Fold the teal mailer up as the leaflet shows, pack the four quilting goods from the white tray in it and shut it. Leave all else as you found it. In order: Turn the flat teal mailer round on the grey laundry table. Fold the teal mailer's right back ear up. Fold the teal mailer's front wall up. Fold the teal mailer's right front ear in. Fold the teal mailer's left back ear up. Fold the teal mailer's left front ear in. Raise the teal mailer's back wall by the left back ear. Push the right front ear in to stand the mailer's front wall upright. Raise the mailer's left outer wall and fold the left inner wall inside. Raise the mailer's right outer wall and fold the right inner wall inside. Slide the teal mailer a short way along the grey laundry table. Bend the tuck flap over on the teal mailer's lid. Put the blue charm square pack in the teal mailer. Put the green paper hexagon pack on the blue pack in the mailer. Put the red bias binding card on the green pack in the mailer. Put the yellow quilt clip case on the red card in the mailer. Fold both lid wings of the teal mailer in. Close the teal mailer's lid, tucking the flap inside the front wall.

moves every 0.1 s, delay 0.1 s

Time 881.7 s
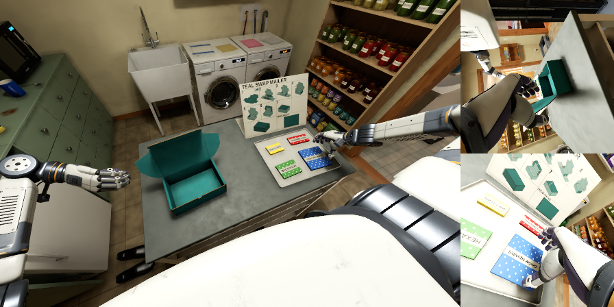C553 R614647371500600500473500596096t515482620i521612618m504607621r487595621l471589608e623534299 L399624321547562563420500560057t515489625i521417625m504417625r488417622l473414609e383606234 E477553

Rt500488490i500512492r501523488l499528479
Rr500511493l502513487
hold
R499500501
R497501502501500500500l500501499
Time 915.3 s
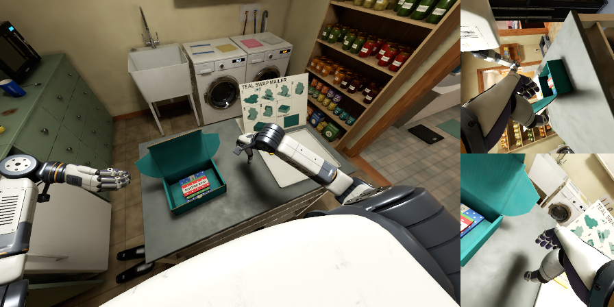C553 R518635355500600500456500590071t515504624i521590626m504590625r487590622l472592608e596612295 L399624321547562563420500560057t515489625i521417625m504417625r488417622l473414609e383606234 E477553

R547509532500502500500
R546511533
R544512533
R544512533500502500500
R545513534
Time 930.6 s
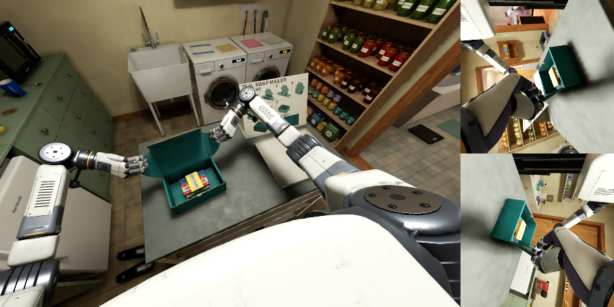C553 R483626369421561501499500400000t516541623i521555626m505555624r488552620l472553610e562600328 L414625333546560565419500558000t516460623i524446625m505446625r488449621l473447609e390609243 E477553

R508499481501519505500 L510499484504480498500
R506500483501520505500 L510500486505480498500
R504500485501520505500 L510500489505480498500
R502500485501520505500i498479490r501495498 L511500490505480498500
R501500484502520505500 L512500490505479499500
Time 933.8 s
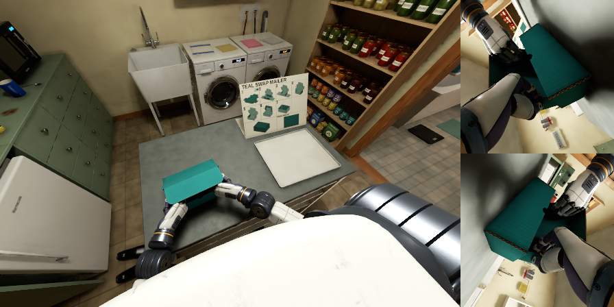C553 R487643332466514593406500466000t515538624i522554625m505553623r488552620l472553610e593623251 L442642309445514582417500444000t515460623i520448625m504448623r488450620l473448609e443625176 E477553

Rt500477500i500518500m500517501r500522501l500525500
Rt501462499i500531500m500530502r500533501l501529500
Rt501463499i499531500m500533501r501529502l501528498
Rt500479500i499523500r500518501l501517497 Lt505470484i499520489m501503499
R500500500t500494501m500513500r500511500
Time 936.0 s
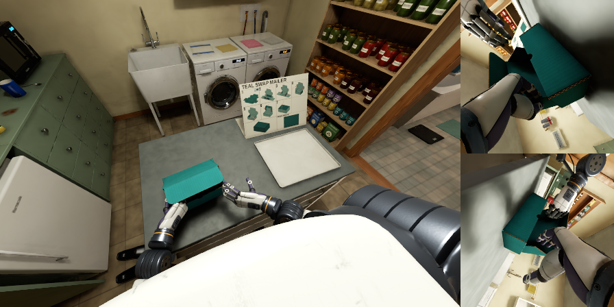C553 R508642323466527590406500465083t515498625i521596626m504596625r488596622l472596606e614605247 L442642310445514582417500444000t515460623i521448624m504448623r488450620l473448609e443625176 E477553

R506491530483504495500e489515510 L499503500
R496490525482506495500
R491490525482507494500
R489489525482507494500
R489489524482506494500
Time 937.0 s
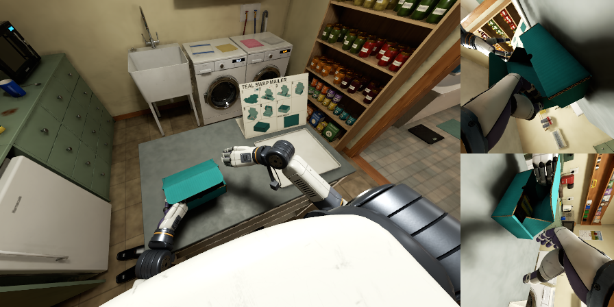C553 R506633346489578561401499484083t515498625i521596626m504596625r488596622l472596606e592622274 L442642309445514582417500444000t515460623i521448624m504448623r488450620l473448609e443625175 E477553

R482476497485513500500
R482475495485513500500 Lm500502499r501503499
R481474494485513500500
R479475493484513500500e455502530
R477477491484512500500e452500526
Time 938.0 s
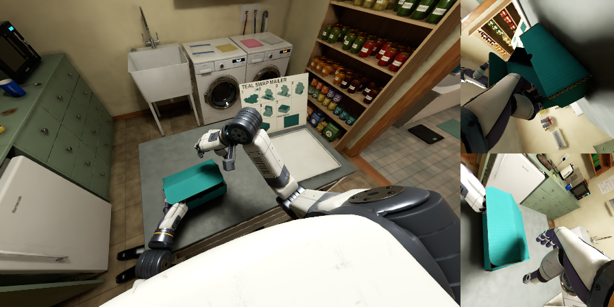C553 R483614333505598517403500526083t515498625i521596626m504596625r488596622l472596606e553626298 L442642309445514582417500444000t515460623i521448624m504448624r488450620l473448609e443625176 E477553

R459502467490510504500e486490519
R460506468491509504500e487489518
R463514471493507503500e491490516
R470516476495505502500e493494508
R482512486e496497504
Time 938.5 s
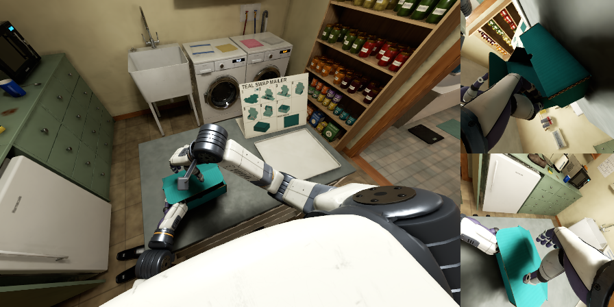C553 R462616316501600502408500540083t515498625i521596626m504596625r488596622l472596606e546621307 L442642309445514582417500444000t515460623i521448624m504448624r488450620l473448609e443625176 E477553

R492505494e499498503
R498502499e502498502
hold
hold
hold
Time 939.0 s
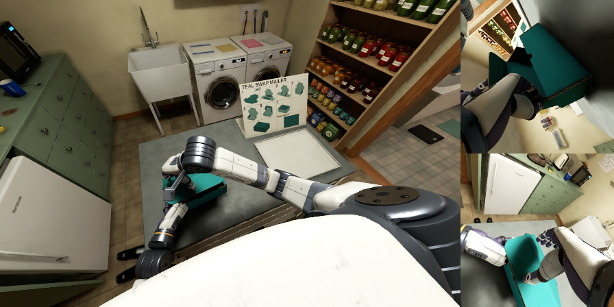C553 R457620312501600500409501542083t515498625i521596626m504596625r488596622l472596606e545620309 L442642309445514582417500444000t515460623i521448624m504448624r488450620l473448609e443625176 E477553

R500503501 Lt505476489i498518490r500502499
R501505501 Lt502490497i499507497m500501500r500501500
Lt500501500i500499500m500499500r500499500l500499500
Lt500503500i500497500m500497500r500497500l500497500
Lt500504499i501495500m500495500r500495500l500495500
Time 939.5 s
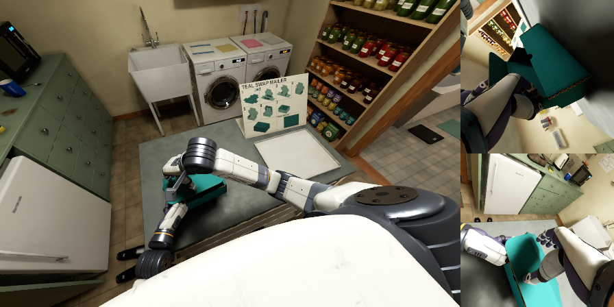C553 R458621312501600500409501542083t515498625i521596626m504596625r488596622l472596606e546621308 L442642309445514582417500444000t515462624i521447624m504447624r488449621l473448609e443625176 E477553

Lt500515500i500483501m500484501r500482501l500483500
Lt501530499i500474501m500478501r500471501l499474501
L501500497t502538498i500470501m500474501r500473502l499472500
L509500481t500522500i500479500m500482501l500478499
L517499463t499507500m500486500r500488500l501488498
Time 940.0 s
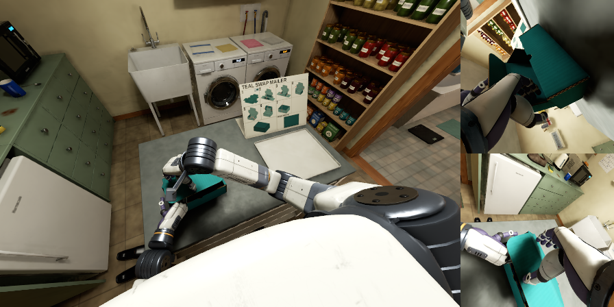C553 R458621312501600500409501542083t515498625i521596626m504596625r488596622l472596606e546621308 L442643309445515582417500444052t516490624i521422626m504425625r488422622l472421611e443625175 E477553

R500500499 L518499451t499496502
L510498450499500499500t500496501l500498499
L485498463495501497500
L461498478492502495500
L448497493490502494500
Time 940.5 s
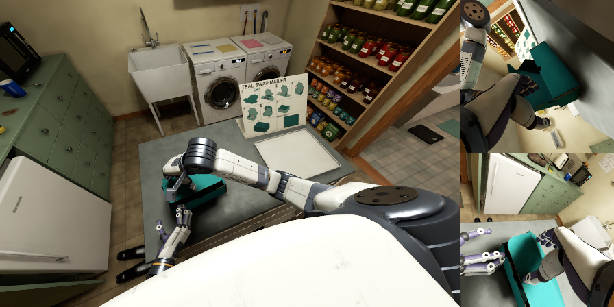C553 R457621312500600500409500542083t515498625i521596626m504596625r488596622l472596606e546621308 L445643289446519582417500445070t515496625i522411625m504411625r488410622l473412609e443612158 E477553

L451497503488502493500
L463497514487501491500e460505517
L475497523485500490500e471516529
L482497530484500490500e476524539
L483497534483500490500e473524548
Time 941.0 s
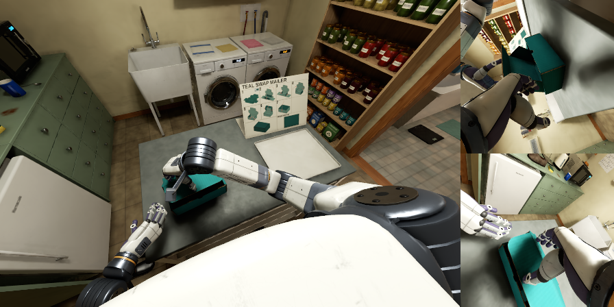C553 R458621312501600500409501542083t515497625i521596626m504596625r488596622l472596606e546620308 L425642291453542577415501448069t515495625i522411625m504411625r488410622l473412609e420611162 E477553

L483499535483501490500e470521553
L483499535483501490500
L485499534483501490500
L487498534483500490500
L488499534483500490500
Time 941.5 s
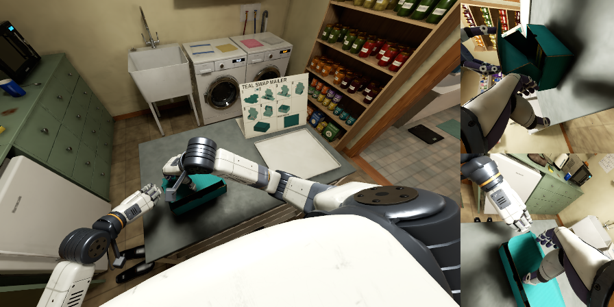C553 R458621312501600500409501542083t515497625i521596626m504596625r488596622l472596606e546620308 L418642308463570561414500448069t515495625i522411625m504411625r488410622l473412609e405620188 E477553

L489499534484501489500
L489499534484501490500e488498559
Rt499501500 L489499534484501490500e492496559
L491500533483500490500e494493558
L495501532483500490500e497491557
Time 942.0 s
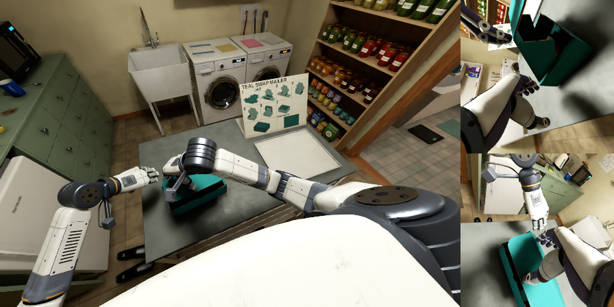C553 R458621312501600500409501542083t515497625i521596626m504596625r488596622l472596606e546620308 L412643324478590538414500450069t515495625i522411625m504411625r488410622l473412609e397620218 E477553

L508503531484500490500
L523506531485500490500
L536508528485500491500
L543510523486500492500
Rt501500500 L543513514490500494500
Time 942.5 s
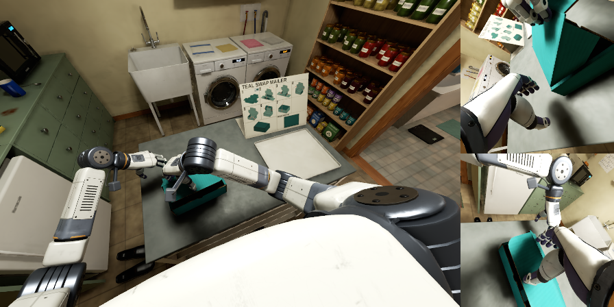C553 R458621312501600500409501542083t515498625i521596626m504596625r488596622l472596606e546620308 L419645338494599511414501450069t515495625i522411625m504411625r488410622l473412609e400616245 E477553

L538516504494500497500
Rt501500499 L526513499
Rt500500499 L513507498499500499500
hold
hold
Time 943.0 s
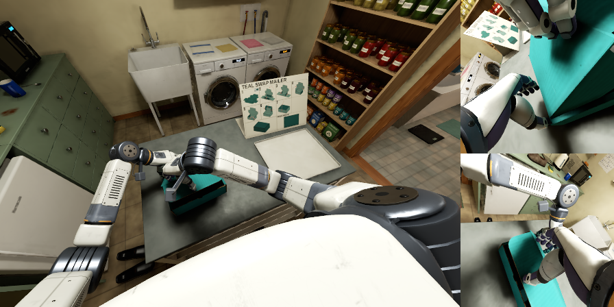C553 R457621312501600500409501542082t515498624i521596626m504596625r488596622l472596606e546620308 L435651341500600500414500450069t515495625i522411625m504411625r488410622l473412609e408618252 E477553

Rt500500501
hold
hold
R500511500503500506500 L504500502t500512500i499488500m500488500r500488500l500491497
R499520501505500512500 L508500503t500517498i499485499m500483500r500486500l499486494
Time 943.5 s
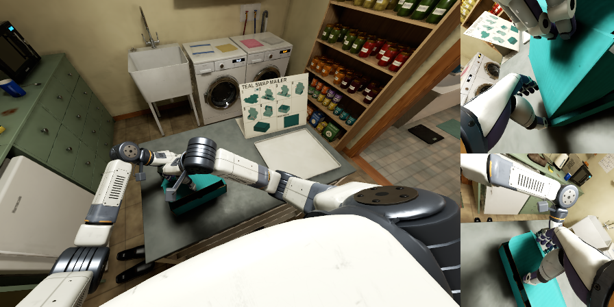C553 R458621312501600500409501542082t515498625i521596626m504596625r488596622l472596606e546620308 L435651341500600500414500450069t515495625i522411625m504411625r488410622l473412609e408618252 E477553

R499524505506500515500 L511500503i500488499
R498522510506500514500t500504501i500499500m500499500r500495500l500496502 L510499503t500507498i500493499r500493499l499491495
R495524513t500509501i500496501m500498500 L506500502l499494497
R493524514501500501500
R494517510 Lr500499500
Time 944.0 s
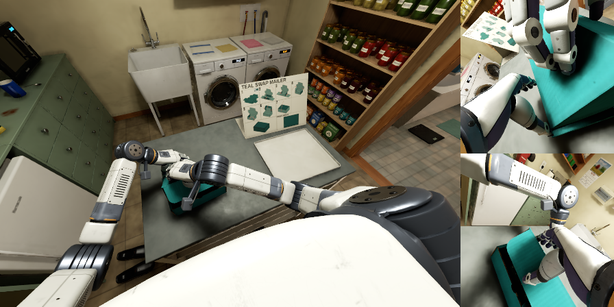C553 R455630316482598508411480541083t516497625i521596626m504595625r488593622l472594608e560625300 L439651342500600500414500450096t514512623i521394624m504394625r488394622l473399604e409618254 E477553

hold
R499504501
Rr500499500
Lt502500500
hold
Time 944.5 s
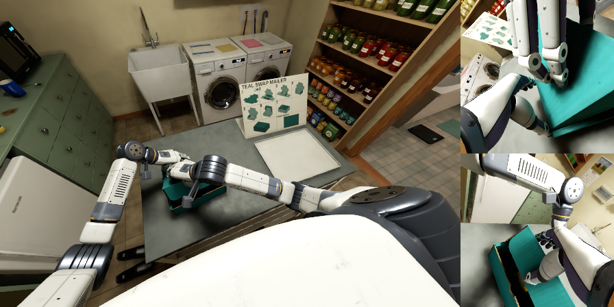C553 R454634318482598508411480542081t516499625i521596626m504594625r488591622l472592608e560625300 L439651342500600500413500450096t514513623i521394624m504394625r488393622l472395602e410618254 E477553

Rt500504501i500497500 Lt502499500
hold
R499503500i500498500 Lt502499500
R499508500499499498500i500497500
R500514499498499496500t500507501m500499500 Lt503499500
R500518497498500494500i500496501 Lt503498500
R501521495497500493500t498508500 Lt503497501
R503520492497500493500t497506500 Lt503497501
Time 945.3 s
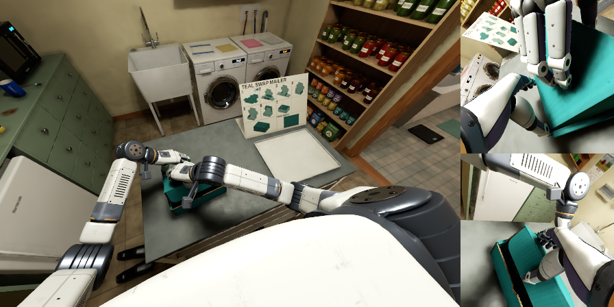C553 R455637318486599506410484542081t517499625i520597625m504594625r488591622l472592608e560625300 L439651342500600500413500450096t515511622i521394624m504394625r488393622l472395602e409618254 E477553

R505517490497500493500t498505500i501497501
R506515487497500493500t497503500i501498500
R507513485497499494500t498501500m500499500
R506511486498499494500l500499500 Lt500501500
R504510491498500494500t500495499i500501500m500501500r500506500l500505498 Lt498503500
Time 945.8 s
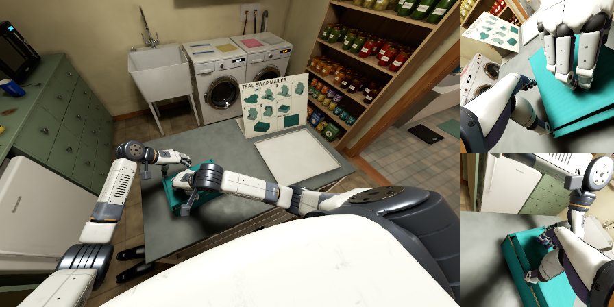C553 R457644312494600502410494542077t515503625i521595626m504596625r488591622l472592608e560626297 L440651342500600500413500450096t517508623i521394624m504394625r488393622l472395602e410618254 E477553

R502511495 Lt498504500
R501512498498500497500m500499501 L499500501
R501510499m501498500 L488493503
Rm501498501 L473483506501499501500
L461477500502496501500
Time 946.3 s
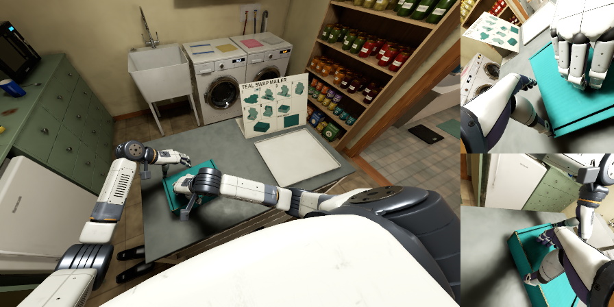C553 R458648310499600501409498542083t515498624i521596626m503597625r488596622l472597606e559627296 L438650342500600500414500450096t516513623i521394624m504394625r488393622l472395602e409618254 E477553

L457476490503494502500
Rm501497502 L457478480503493502500
Rm501497502 L459479475503493502500
L463481470502492501500e482501468
Rm501496502 L469482464499491500500
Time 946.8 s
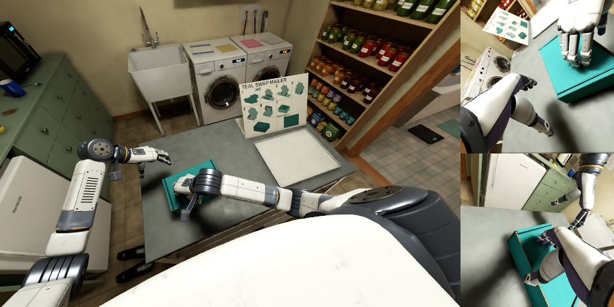C553 R458648310498600501409498542083t515498624i521596626m503597625r488596622l472597606e559627296 L418639337497600505419500442096t515513623i521394624m504394625r488393622l472395602e398615246 E477553

Rm502496502 L473483459497491498500
L475484457497492498500
L476485457497492498500
L477485457497492498500
Rm501496502 L483489469498495498500
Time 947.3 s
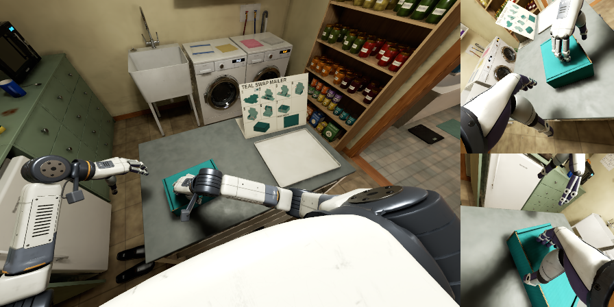C553 R458648310498600502410497542083t515498624i521596626m504597625r488596622l472597606e559627296 L404630317498600502428500430096t515513623i521394624m504394625r488393622l472395602e390614227 E477553

L492495486
L498499498
Rm502495501 L500501502499500500500
hold
R501502499
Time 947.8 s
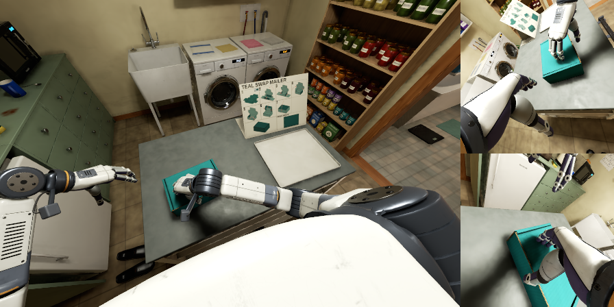C553 R458648310498600502410497542083t515498624i521596626m504597626r488596622l472597606e559627296 L400627308500600501431500427096t515513623i521394624m504394625r488393622l472395602e387613220 E477553

R503483500
R509466504498498498500
R522461512499495499500m500500499
R536471517500493499500m499503499
R545480520500492499500
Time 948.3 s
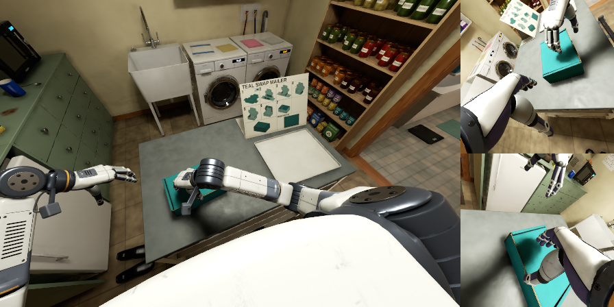C553 R463637311500600500408500540081t515498624i521596626m505592626r488596622l472597606e560624301 L400627308500600500432500427096t515513623i521394624m504394625r488393622l472395602e388613220 E477553

R547484522500491500500
R548485523499491500500m499501500
R548485523499491500500
R547486523500491500500
R547486522500491500500
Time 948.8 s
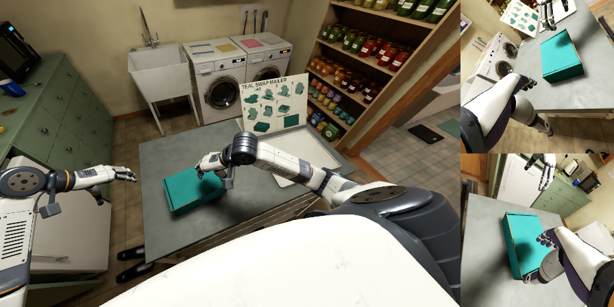C553 R486629322500600500403500526082t515498624i521596626m504595626r488596622l472597606e584613306 L400627308500600500432500427096t515513623i521394624m504394625r488393622l472395602e388613220 E477553

R545487521500492499500
R539489518499493499500
R525493512499495500500
R512497506
hold
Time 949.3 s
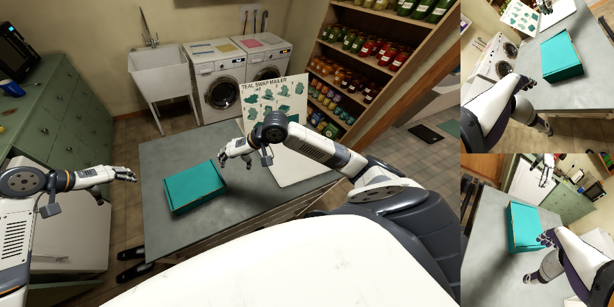C553 R505623331500600500401500513083t515498624i521596626m504595626r488596622l472597606e604597305 L400627308500600500432500427096t515513623i521394624m504394625r488393622l472395602e387613220 E477553

R501500501
hold
hold
hold
hold
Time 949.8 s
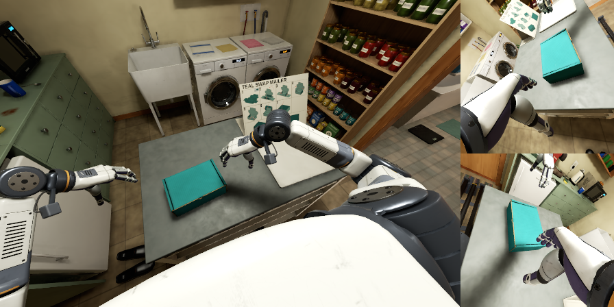C553 R507622332500600500401500512083t515498624i521596626m504595626r488596622l472597606e605596305 L400627308500600500432500427096t515513623i521394624m504394625r488393622l472395602e388613220 E477553

hold
hold
hold
hold
hold
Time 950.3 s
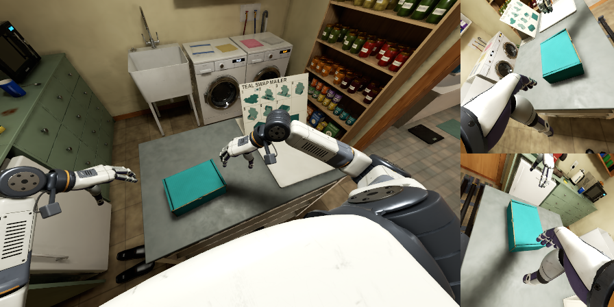C553 R507622332500600500401500512083t515498624i521596626m504595626r488596622l472597606e605596305 L400627308500600500432500427096t515513623i521394624m504394625r488393622l472395602e388613220 E477553

done
